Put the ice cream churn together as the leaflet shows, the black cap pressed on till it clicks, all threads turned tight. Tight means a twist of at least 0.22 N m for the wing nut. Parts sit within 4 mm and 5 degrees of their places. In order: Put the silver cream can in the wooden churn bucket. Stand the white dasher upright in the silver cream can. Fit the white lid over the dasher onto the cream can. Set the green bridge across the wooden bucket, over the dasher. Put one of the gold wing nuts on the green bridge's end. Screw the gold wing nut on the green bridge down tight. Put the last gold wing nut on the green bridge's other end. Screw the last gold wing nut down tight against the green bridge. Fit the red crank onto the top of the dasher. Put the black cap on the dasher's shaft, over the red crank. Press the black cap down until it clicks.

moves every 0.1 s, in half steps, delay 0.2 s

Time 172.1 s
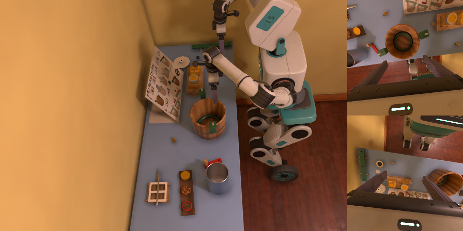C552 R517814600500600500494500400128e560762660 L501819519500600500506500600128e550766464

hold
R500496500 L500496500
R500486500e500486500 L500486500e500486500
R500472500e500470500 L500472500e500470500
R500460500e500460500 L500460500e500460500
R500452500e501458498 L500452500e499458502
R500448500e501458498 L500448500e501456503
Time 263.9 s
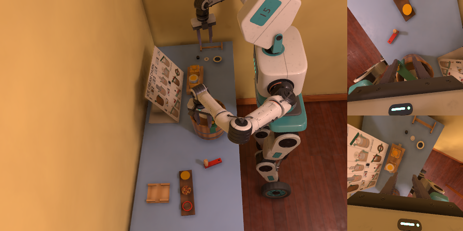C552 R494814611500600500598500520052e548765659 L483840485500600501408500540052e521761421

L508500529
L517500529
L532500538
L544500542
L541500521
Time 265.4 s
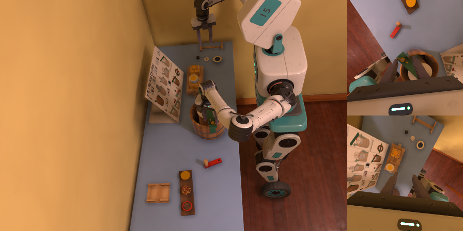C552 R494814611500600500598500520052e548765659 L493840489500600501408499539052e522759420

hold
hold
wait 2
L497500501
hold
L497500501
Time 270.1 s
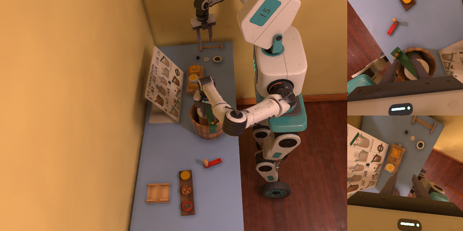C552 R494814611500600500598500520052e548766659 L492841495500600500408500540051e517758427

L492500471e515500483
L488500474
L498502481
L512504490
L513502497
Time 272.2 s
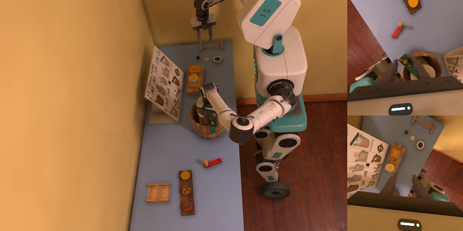C552 R494814611500600500598500520052e548765659 L495844487500600500408500539052e523760419

hold
L500500500500500500467
hold
hold
hold
hold
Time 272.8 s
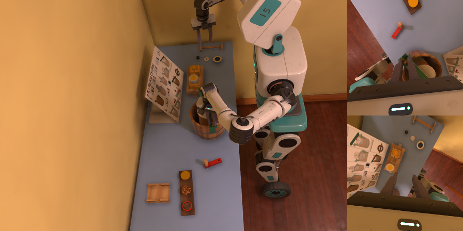C552 R494814611500600500598500520052e548765659 L494844487500600500408500539016e523761420

hold
hold
L500500500500546500500
L500500500500588500500e500506496
L500500500500590500500
L500500500500572500500
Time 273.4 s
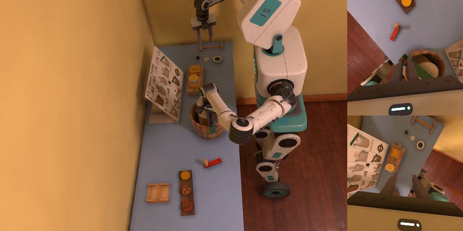C552 R494814611500600500598500520052e548765659 L494844487500600500420500559016e523761419

L500500500500556500500
L500500500500546500500
L500500500500528500500
hold
hold
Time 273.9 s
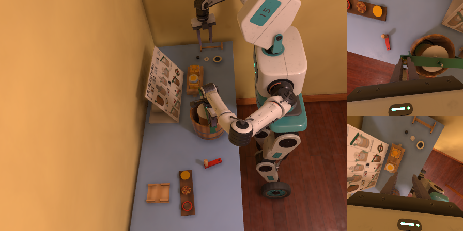C552 R494814611500600500598500520052e548765659 L494844487500600500463500593016e522763419

L500500500500504500536
hold
hold
hold
hold
hold
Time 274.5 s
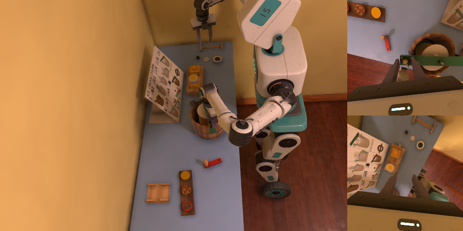C552 R494814611500600500598500520052e548765659 L494844487500600500465500594051e522764419

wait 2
L502484501
L500468500500498500500
L499466497500482500500
L499472493500462500500e513482497
L500482487500440500500e516482495
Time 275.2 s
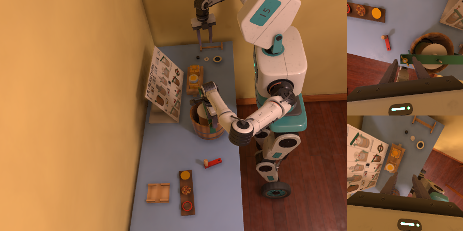C552 R494814611500600500598500520052e548765659 L494840487500600500465500594052e523762418

L500490482500424500500e517490488
L500496478500418500500e519494485
L500502473500416500500
L500510469500414500500
L500516464500416500503
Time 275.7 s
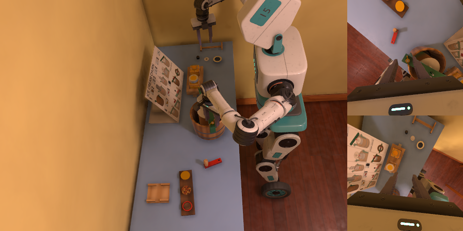C552 R494814611500600500598500520052e548765659 L495836483500600500420500560052e527759416

L499522462500416500500e524508479
L499526462500416500500
L499532462500416500500
L499538462500416500500
L497544461500416500500e518536478
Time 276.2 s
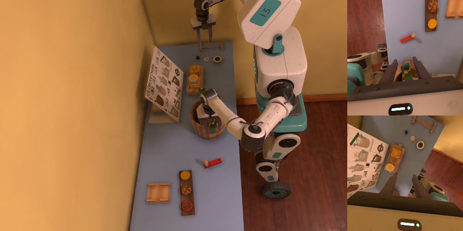C552 R494814611500600500598500520052e548765659 L494841474500600500401500484055e533762410

L498550463500418500500
L499556466500418500500e513542482
L500558469500418500500e513542484
L498564472500418500500
L497568479500418500500e504536493
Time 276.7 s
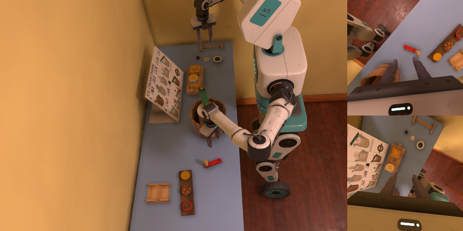C552 R494814611500600500598500520052e548765659 L494853464500600501442501419055e538771404

L499570484500420500500e500534496
L499568488499428502500
L499556493499444502500
L499540497500460500500
L500522500500478500500
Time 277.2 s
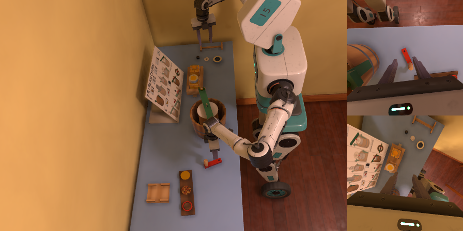C552 R494814611500600500598500520052e548765659 L494872458500600501512501401055e539780402

hold
hold
L501498498500500500500
hold
L500500500
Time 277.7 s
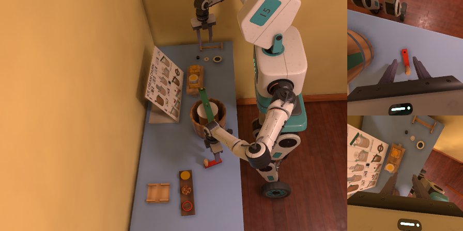C552 R494814611500600500598500520052e548765659 L494877458500600500531500405055e538782403

hold
hold
L500528500500498500500
L500554500500498500485e486524506
L498566499500498500500e482530509
L498566499
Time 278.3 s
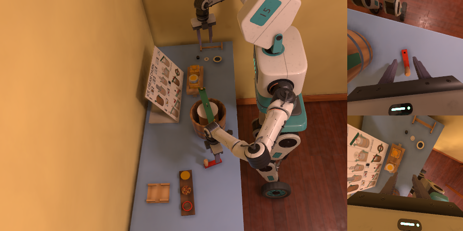C552 R494814611500600500598500520052e548765659 L494881458500600500532500405055e537783403

L500552500
L500532500
L500514500
hold
L500500500
